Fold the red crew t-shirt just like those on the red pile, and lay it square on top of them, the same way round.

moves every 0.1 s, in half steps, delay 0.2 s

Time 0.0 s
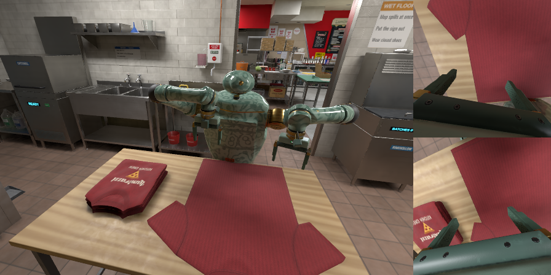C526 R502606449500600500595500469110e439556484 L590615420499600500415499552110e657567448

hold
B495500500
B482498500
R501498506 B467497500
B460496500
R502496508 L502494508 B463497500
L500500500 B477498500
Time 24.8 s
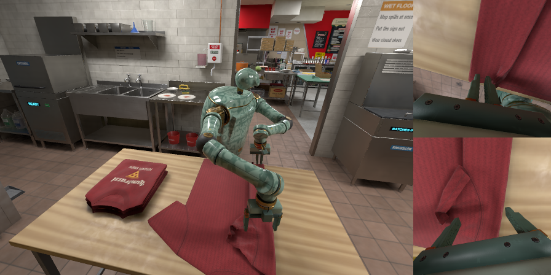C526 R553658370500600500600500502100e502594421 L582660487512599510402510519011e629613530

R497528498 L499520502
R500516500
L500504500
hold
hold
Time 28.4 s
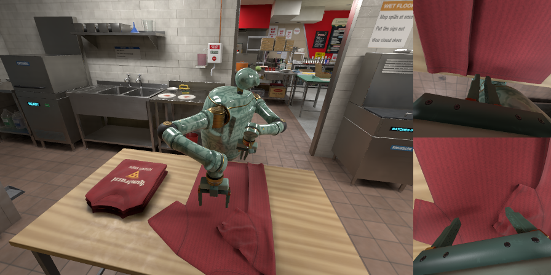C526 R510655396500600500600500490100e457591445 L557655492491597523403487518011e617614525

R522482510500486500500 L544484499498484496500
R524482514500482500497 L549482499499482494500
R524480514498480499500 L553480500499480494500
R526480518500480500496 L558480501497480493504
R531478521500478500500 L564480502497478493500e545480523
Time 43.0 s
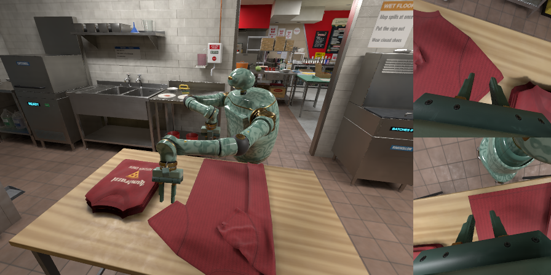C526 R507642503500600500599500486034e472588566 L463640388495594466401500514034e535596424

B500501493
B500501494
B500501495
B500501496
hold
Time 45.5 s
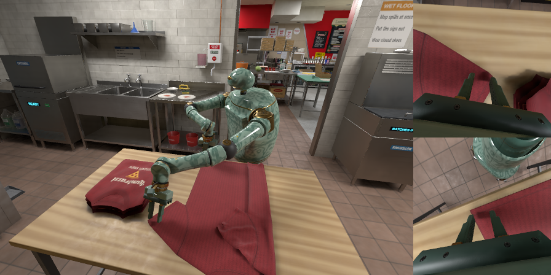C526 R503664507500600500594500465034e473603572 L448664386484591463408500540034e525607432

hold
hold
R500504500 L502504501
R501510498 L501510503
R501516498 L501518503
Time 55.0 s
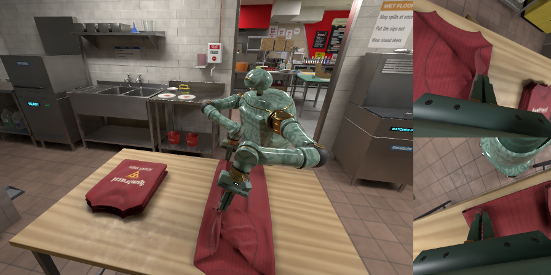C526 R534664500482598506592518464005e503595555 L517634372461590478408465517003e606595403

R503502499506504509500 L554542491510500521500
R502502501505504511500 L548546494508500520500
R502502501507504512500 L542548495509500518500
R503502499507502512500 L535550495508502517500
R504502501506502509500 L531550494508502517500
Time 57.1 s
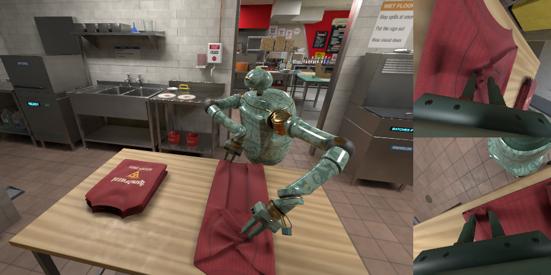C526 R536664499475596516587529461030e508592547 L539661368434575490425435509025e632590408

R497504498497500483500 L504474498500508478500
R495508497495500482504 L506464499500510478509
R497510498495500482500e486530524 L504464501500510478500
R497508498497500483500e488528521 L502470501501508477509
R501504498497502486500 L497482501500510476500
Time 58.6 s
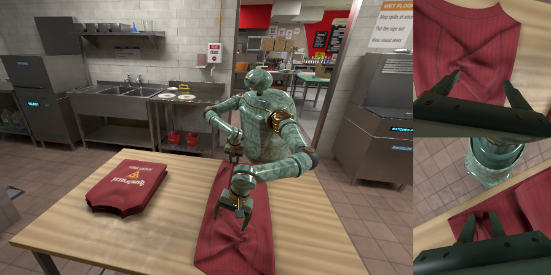C526 R546667496508599514590499457030e507604550 L521652374484599502407484534098e596599404

R535498495502504497500 L478508507498508489500
R525494495501504498500 L487518505497504493500
R517486497501504498500 L491526503496504495500
R508472496500504500500e503494495 L492532504496504495500
R505464493500506500500 L496532502
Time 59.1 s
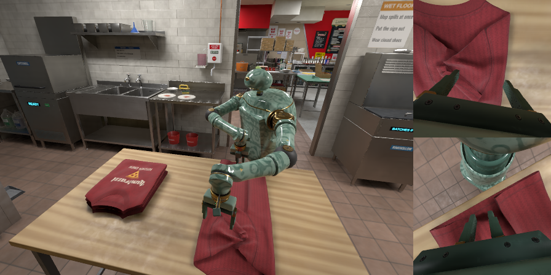C526 R555667494511598516589497454026e511605546 L512654376497600502409497541098e579600408

R503474495 L499520502498502499500
R503488499
L502498501500500500500
hold
L500500500
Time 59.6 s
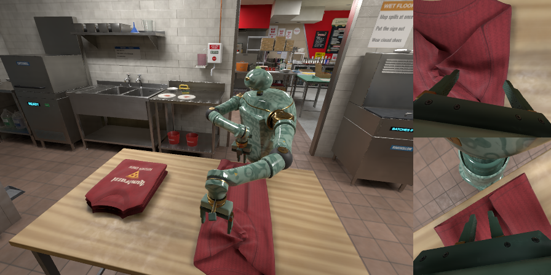C526 R556661492512598515587497451026e511603545 L511660376500600500410500544098e576602409

R500500500 L500504500
L501510498
L503514499
L503514499
L506512499
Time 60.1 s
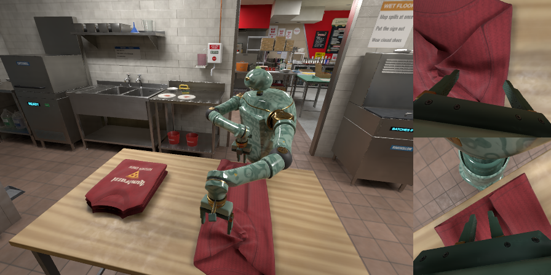C526 R556661493512598515587497451026e511603545 L511661376500600500410500543098e576603409

L508508498
L516504499
L526502498
L540500501
L553500504
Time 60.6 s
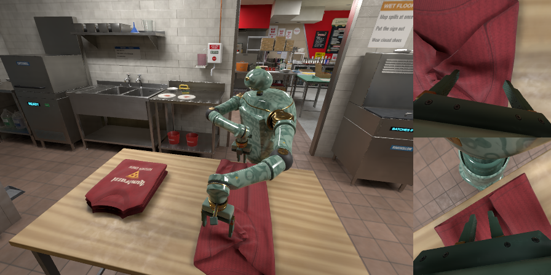C526 R556661492512598515587497451026e511603545 L513664376500600500410500543098e578604409

L559498506
L562498506
L560498507
L561498510500498500500
L560498515
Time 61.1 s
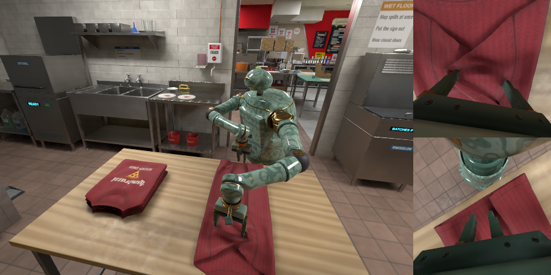C526 R556661492512598515587497451026e511603545 L526665376500600500410500543098e593602405

L562498516
L561498517501498498500
L561498517
L555500518500498500500
L549498517502496501500
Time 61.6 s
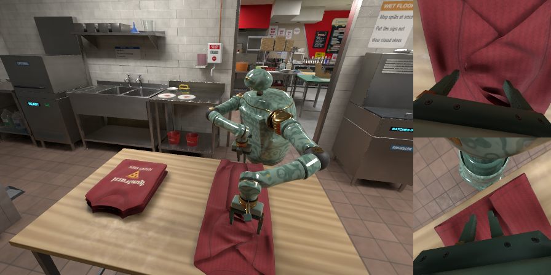C526 R556661492512598515587497451026e511603545 L542665380500600499409500542098e610598403

L540496515
L533490515
L529478515500498500500
L525468512500496500500
L522462510
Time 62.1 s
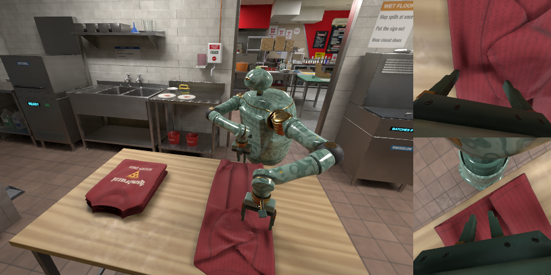C526 R556661492512598515587497451026e511603545 L554664384500600500408500540098e622593405

L518460510501498498500
L513460509501498498500
L512466508500498500500
L507480505500498500500
hold
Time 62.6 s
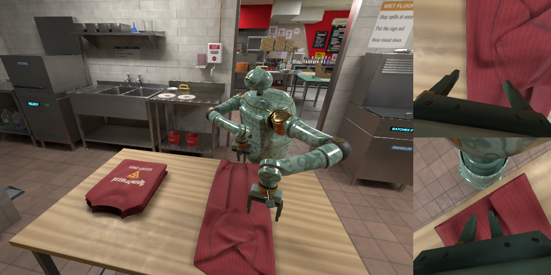C526 R556661493512598515587497451026e511603545 L559655387500600500407500538098e628590407

hold
hold
R492494504500506500500 L498494506500506500500
R482488509499512502500 L495488511500512500497
R477486513501514503500 L492486516500516500500
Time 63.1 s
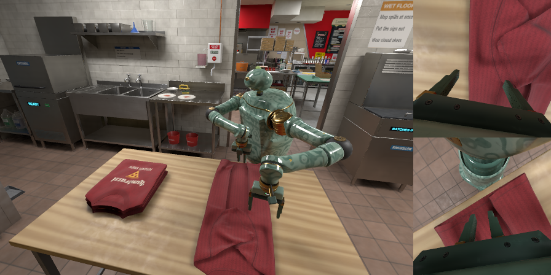C526 R556661492512598515587497451026e511603545 L560653387500600500407500537098e629589407

R474486514501516503500 L489484519500518500500
R474484514502518501500 L490484522500520500500
R471482514502520501500 L489482524500522500496
R468480515501522503500 L488482525500522500500
R466480518501524503500 L485480526500524500496
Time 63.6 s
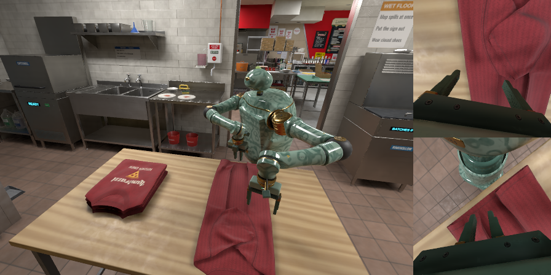C526 R550658495512598514580498440026e507602550 L558649391500600500413500550095e628589407

R463480518501524503500 L484480528500526500500
R462478517501526503500 L482480529500528500497
R460478519501528503500 L483480532501528498500
R460480519502528504503e482498534 L481480535501530498496
R459480521502530504500 L478480536500532500500
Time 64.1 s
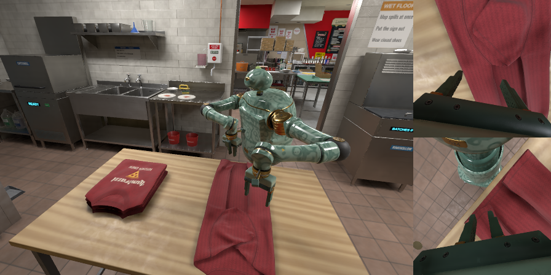C526 R541653500513598511565500424026e501599558 L554644398500600499427500568084e626590406

R459480521501530503500 L476482539502532501497
R456480521501532503500 L476484539502534501500
R456482521502532504500 L473486542501534498495
R455486523502534504500 L472488544500536500500
R455490523502534504500 L471490546500536500497
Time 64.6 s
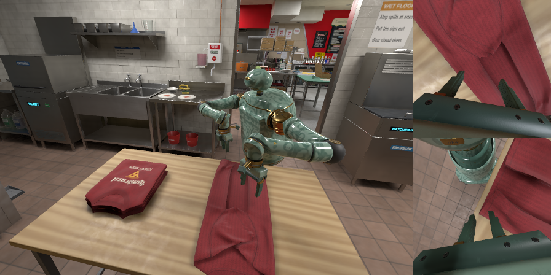C526 R530647505513599508542502409029e497598567 L548640408500600500449500586077e621592405

R458492522501534503500 L471492546500536500500
R458494522501534503500 L469496549501536498496e456506494
R456498521502536504500 L466498550501538498500e452506496
R456500521502536504500 L465498551500538500497
R456500521502536504500 L464500553502538501500
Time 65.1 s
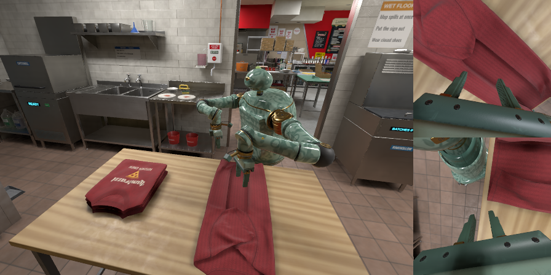C526 R519645511513599505512504401029e493597577 L541638419500600500480500598065e611594403

R458500522501536506503e495510533 L464500553502538501497
R459498521501536506500 L461500553500538500500
R459500521501536503500 L462500556500538500497
R459500521501536503500 L460502555500538500500
R461500522502536504500 L459502557502538501497
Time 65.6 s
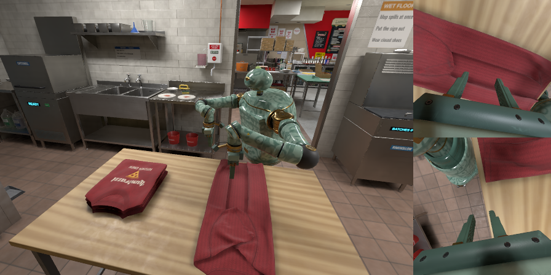C526 R508645516510599503479505402032e492599585 L531638433500600500515500599059e596597404

R462498520502534504500 L459502557502536501500
R463498518501534506500 L459502557500536500497
R465500520499534504500 L457504556500536500500
R465500520501534503500 L458504554500536500497
R466498518501532503500 L458506554500534500500
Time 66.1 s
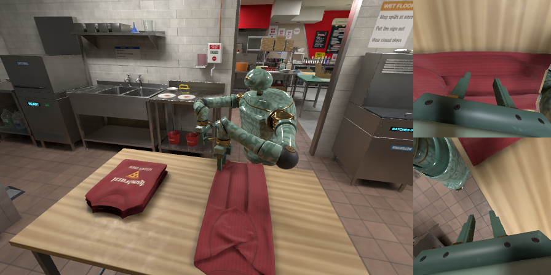C526 R497645521508600501449505414032e491599592 L521638447500600500547500588050e579600408

R470498516502530504500 L460506555502532501500
R470500516502530504500e500508514 L461506553502532501500
R473500515501530503503e501510513 L461506551500532500495
R473500515501528503500e501506513 L462508549500530500500
R475498515501526503500e499502512 L463508547500528500500
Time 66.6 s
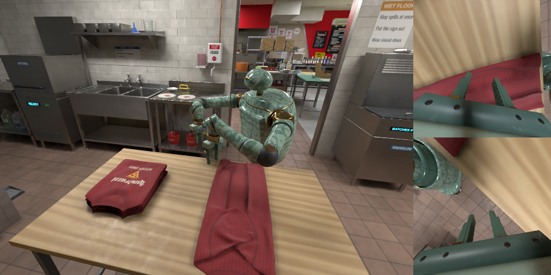C526 R488645526505600500426504432032e491600597 L510640461500600500572500570047e563603416

R478498511501524503500e500502510 L467508545501526503500
R478498511501524503500e500502510 L465508544501524503496e460522541
R480498511501522503500 L467508541500524500500e465522541
R482500512501520503500 L471510539500522500500
R483498510501518503500 L474508535500520500500
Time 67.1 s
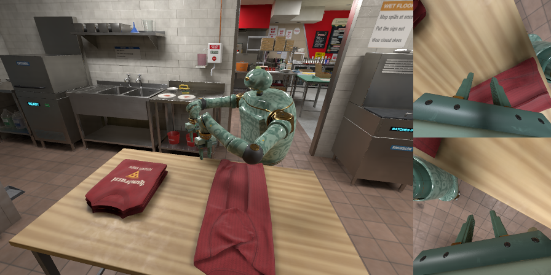C526 R482645529503600499412502452035e491601600 L500642473500600500587500549038e551608426

R486498510501518503500 L475508534500518500497
R488498507501516503500 L475506529499516502500
R488500507501514503500 L479506527501514503500
R493500503502508501500 L489502517502510501500
R499498502
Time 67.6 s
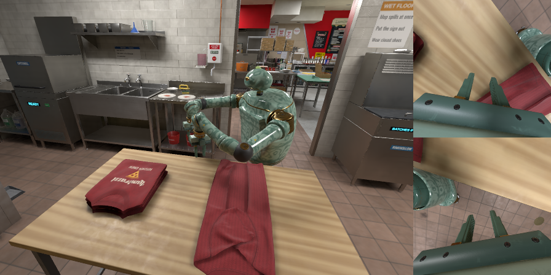C526 R477645532501600500405500467035e491601602 L493645483501600500594499533035e543611435

R502498501500500500500
hold
hold
L500500500
B500499502
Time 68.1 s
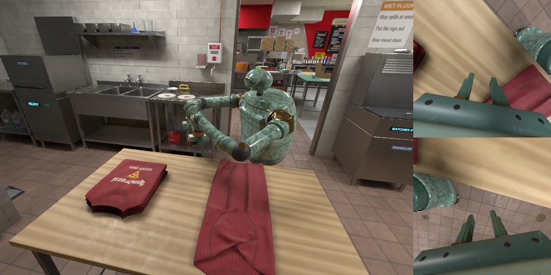C526 R476645533500600500404500471035e491601602 L491645485500600500596500529035e542612437

B498496508
B496492518
B493487527
B491482536
B489478545
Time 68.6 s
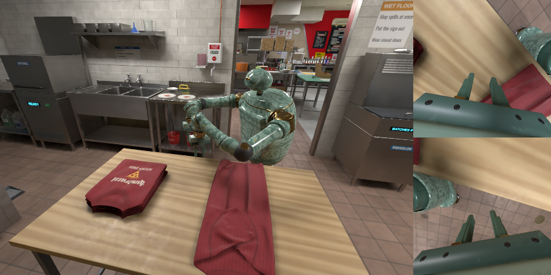C526 R477645530500600500405500468035e490601601 L493645483500600500595500532035e545612438

B488474554
B487471560
B485467567
B484464573
R502498501 B483462578
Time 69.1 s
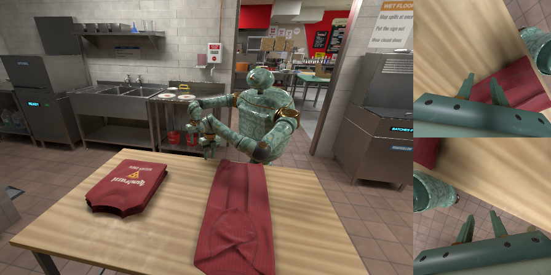C526 R484645521500600500413500451035e484601593 L508645477500600500587500549035e566612441

B483461580
B482459583
B482458585
B482457586
B482458585
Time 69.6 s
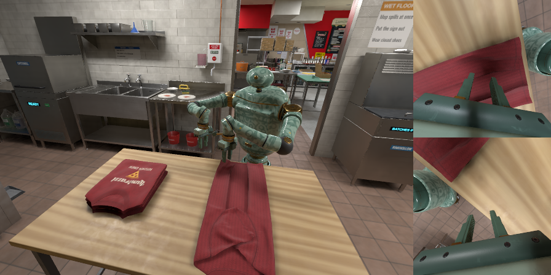C526 R498645508500600500430500428035e477601578 L533645473500600501570500572035e598612455

B482460582
B483461580
B484463576
B485465570
B485468565
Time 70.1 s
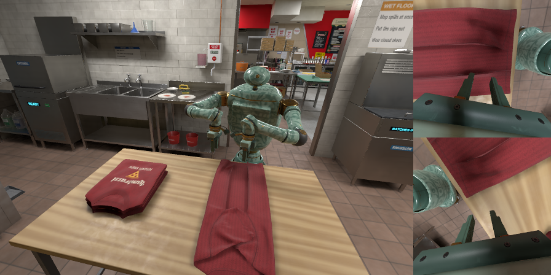C526 R515645499500600500455500411035e475601560 L560645477500600500545500589035e627612478

B487472557
B489476550
B491480542
B492484533
B494489524
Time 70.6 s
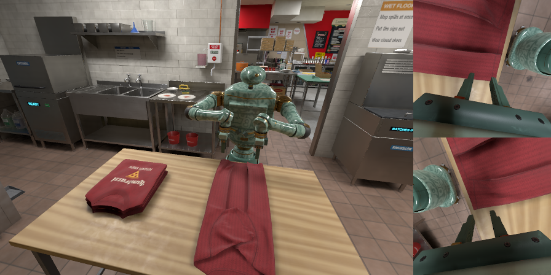C526 R528645497500600500475500403035e476601546 L577645484500600500525500597035e643612501

B496493514
hold
hold
hold
hold
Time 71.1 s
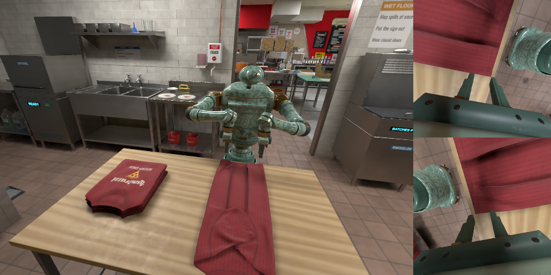C526 R532645496500600500481500402035e478601542 L581645487500600500519500598035e647612510

hold
R502514501 L498514503
R504530501 L497532505
R506544499 L495546507
R507550500 L494548508
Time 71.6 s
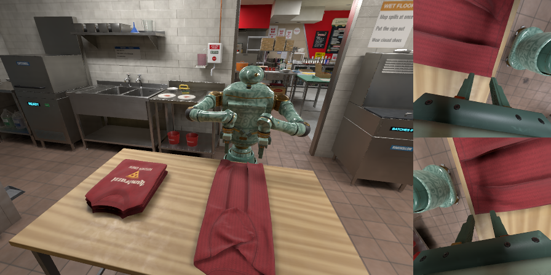C526 R532647496500600500481500402035e478602542 L581647487500600500520500598035e647613510

R506554502 L494552508
R504552501 L495550507e493546517
R504548501 L497548505
R503542499498502499500 L501542503498500499500
R502534501 L501532503
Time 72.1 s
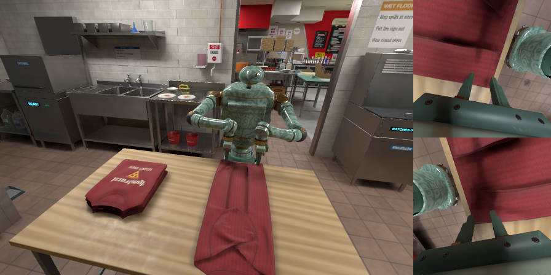C526 R534660496500600500481500402035e479610543 L580660488500600501520500598035e646623513

R499528502 L501526503
R499520502 L499518502
R500516500 L500514500
hold
hold
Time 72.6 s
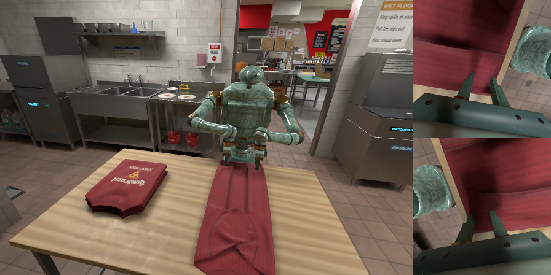C526 R534668496500600500480500402035e480615544 L579667488500600500520500598036e645629516

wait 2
R500504500
R500504500500500500492 L500504500500500500490
R500504500 L501504498500500500490
R499504497500500500490 L501506496500500500495
R499504494500500500494 L499506494
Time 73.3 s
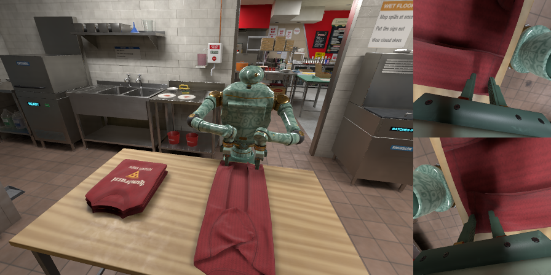C526 R534669496500600500480500402028e480615544 L579668488500600500519500598026e645629516

R497504493500500500497 L499504494500500500490
R497504493 L499504494
R497504493500500500491 L500506493498500499496
R498504492500500500491
R498504492499500502496 L502504494500500500494
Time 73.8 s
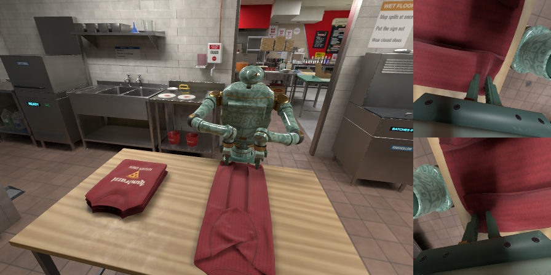C526 R534669495500600500480500402011e480615544 L579668487500600500519500598012e644629516

L500504493500500500494
R499504494500500500503 L500504493500500500503
hold
hold
R499504497497498501497 L501504498498500499497
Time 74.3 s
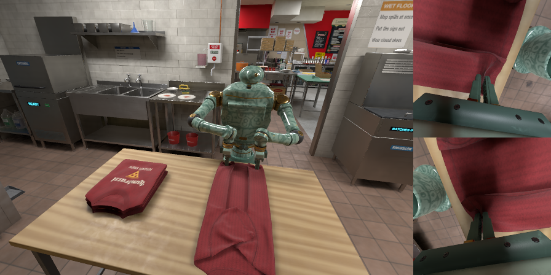C526 R533669494500600501480501402007e481615543 L579668486500600500520500598007e643629516

hold
R498504499500500500500
hold
hold
L501504498500500500490
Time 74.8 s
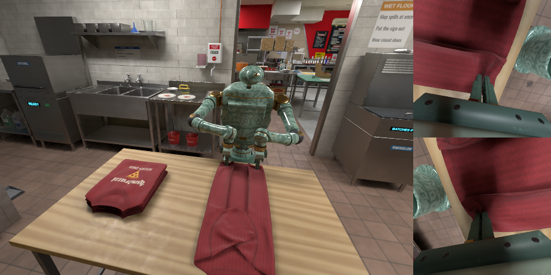C526 R533669493500600500480500402004e481615543 L579668486500600500520501598005e643629516

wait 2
R498494499497500501500 L500496500
R498484499496500502500 L500486500497500501500
R500474500494500501500e494494501 L502474501494500501500
R501466506494500501500 L502464504493500500500
R500458507492500502500 L501458506493500500500
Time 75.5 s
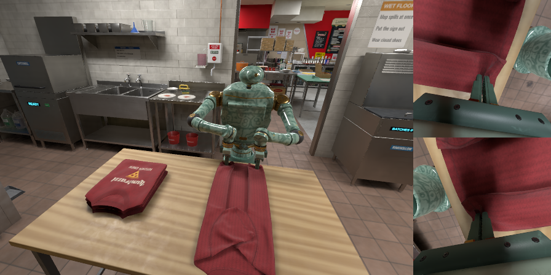C526 R533667493500600499480499402004e480614543 L579667485499600499520501598004e644628516

R498454506492500502500 L501452506492500502500e508478491
R500452510492500502500 L502450508491500503500
R501450516491498503500e484460501 L503448514491500503500
R503448521489500502500e481458504 L504448519489500502500
R504450527489500502500e482466505 L506450523489500502500
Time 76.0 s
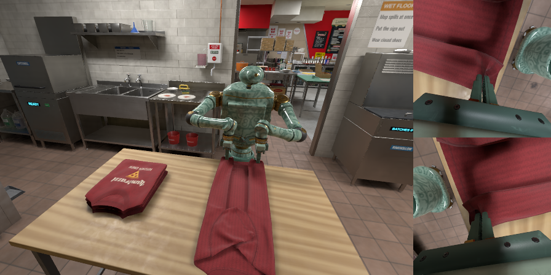C526 R533657494499600492480492402004e478609543 L579656487498600491520509598004e646623513

R504456529491500503500e487476505 L506454526492500502500
R504458527492500502500 L505458525492500502500
R505464525494500501500 L506464523492500502500
R503472521494500501500 L505472521494500501500
R501482513 L502482511497500501500
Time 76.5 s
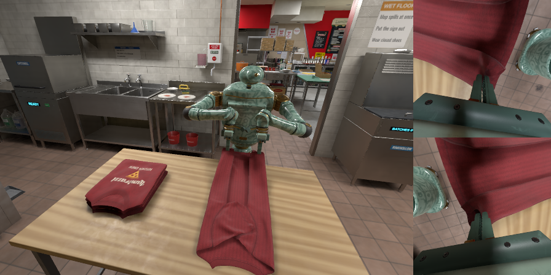C526 R534645501497598482481482404004e473601545 L581644492496598482519518596004e651614511

R501494506 L501494506
hold
hold
hold
hold
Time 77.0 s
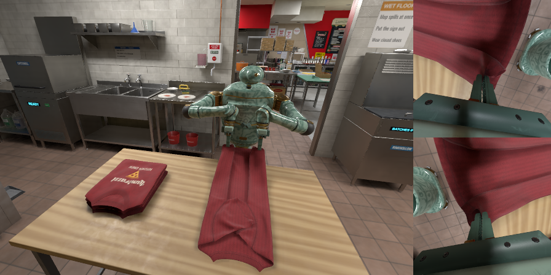C526 R534641503496598480481480404004e472599545 L581640495496598480519521596004e652610510

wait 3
R502492511 L502492511
R504484522503500499500 L504484522503500499500
R505478532504500501500 L506478531506500499500
R506476538506500499500 L506474538506500499500
R508474542507500500500 L507472543506500499500
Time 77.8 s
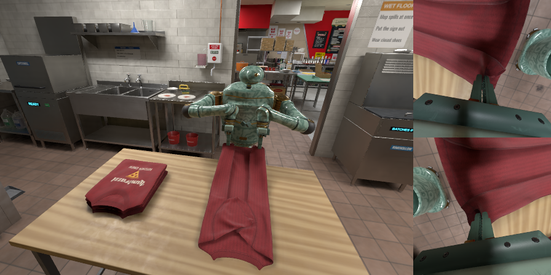C526 R535639506496598481481481404004e472598545 L582638498496598481519520596004e653608510

R509470547508500498500 L509470547507500500500
R511466551508500498500 L509468550508502498500e507464497
R510466553508500498500 L510466553508500498500e502462497
R510466556508500498500 L509464554508500498500e501458498
R510464556508500498500 L510462556508500498500
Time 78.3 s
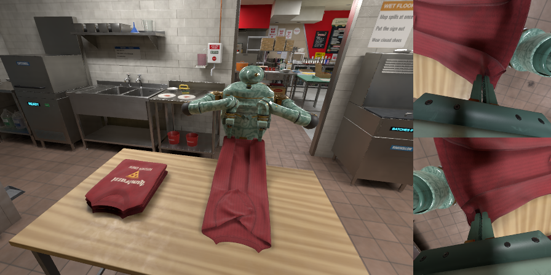C526 R537632517498599487480487403004e472594546 L584631510497599486520514597004e655599509

R510464556508500498500 L510462556508500498500
R510466556510500500500 L510464556508500498500
R510468553510500500500e510492492 L508468552510500500500
R509470547507500500500e510494492 L509470547508500498500
R508472544506500499500 L508470544508500498500
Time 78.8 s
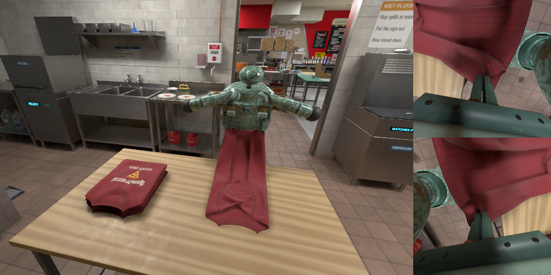C526 R540623532499600494480494402004e472590545 L587622524499600493520507598004e656587509

R506474541506500499500 L506472541507500497500
R506478533506500499500 L505478535506500499500
R505482528506500499500 L505484528504500501500
L504490515e500500500
R501496506
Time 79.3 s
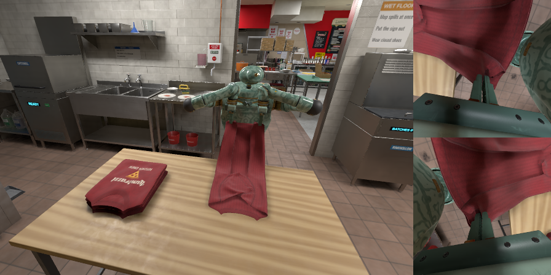C526 R542616542500600499480499402004e475588543 L589615534500600499519501598004e655578510

L499498502501502498500
hold
L501500503500500500500
L502500501
hold
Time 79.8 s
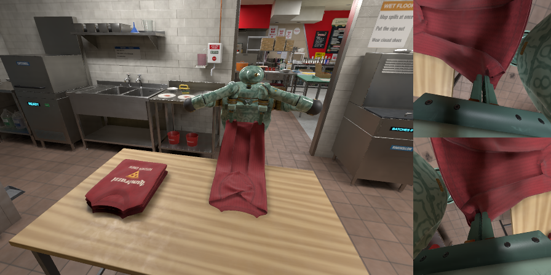C526 R542615543500600500480500402004e475587543 L589614535500600500520500598004e655578510

hold
hold
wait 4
R498494492502500501500 L498494492
R498488482503500499500 L496488481503500499500
R495482472506500499500 L495482472506500499500
